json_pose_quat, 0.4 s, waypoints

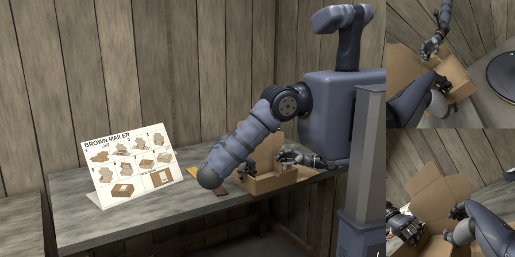R 431 10 890, -1 97 -23, 94 9 33, 32, tips 16 28 122, 21 72 124, 4 77 124, -11 82 122, -27 82 109. L 370 212 856, 0 2 -100, -22 98 2, 30, tips 15 -25 124, 21 -70 126, 4 -69 125, -13 -69 122, -27 -71 110. Base. Camera -893 744 1522, 93 -22 -30, -24 -97 -4
{"right": {"position": [0.431, 0.010, 0.890], "rotation": [0.361, -0.447, -0.643, -0.507], "gripper": 0.032, "thumb": [0.016, 0.028, 0.122], "index": [0.021, 0.072, 0.124], "middle": [0.004, 0.077, 0.124], "ring": [-0.011, 0.082, 0.122], "little": [-0.027, 0.082, 0.109]}, "left": {"position": [0.370, 0.212, 0.856], "rotation": [0.001, -0.110, 0.994, 0.009], "gripper": 0.030, "thumb": [0.015, -0.025, 0.124], "index": [0.021, -0.070, 0.126], "middle": [0.004, -0.069, 0.125], "ring": [-0.013, -0.069, 0.122], "little": [-0.027, -0.071, 0.110]}, "base": [0.000, 0.000, 0.000]}

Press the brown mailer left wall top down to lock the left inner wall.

{"right": {"position": [0.431, 0.010, 0.882], "rotation": [0.362, -0.450, -0.642, -0.504], "gripper": 0.041, "thumb": [0.016, 0.020, 0.124], "index": [0.021, 0.076, 0.125], "middle": [0.004, 0.078, 0.126], "ring": [-0.012, 0.080, 0.122]}, "left": {"position": [0.370, 0.213, 0.905], "rotation": [-0.004, -0.118, 0.993, 0.024], "thumb": [0.015, -0.024, 0.125], "little": [-0.027, -0.072, 0.110]}, "base": [0.000, 0.000, 0.001]}
